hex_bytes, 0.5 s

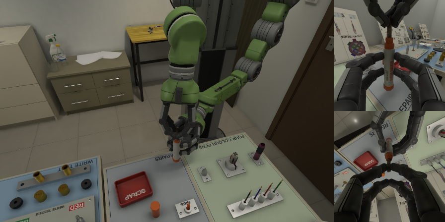R 28 376 357, -4 96 -28, 99 0 -14, 2, tips 18 -9 146, 18 8 147, -18 4 146, -18 -7 146. L 32 465 382, -48 0 -88, -88 0 48, 14, tips 19 14 146, 18 -16 146, -18 -16 146, -18 15 146. Base. Camera 564, 0 65 76, 100 0 0

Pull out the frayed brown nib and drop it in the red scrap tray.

67B5F38C798780E78EFFF800800800800800800800800807800800800800800800800800800FEE800800800800800800800800800800800800800800800
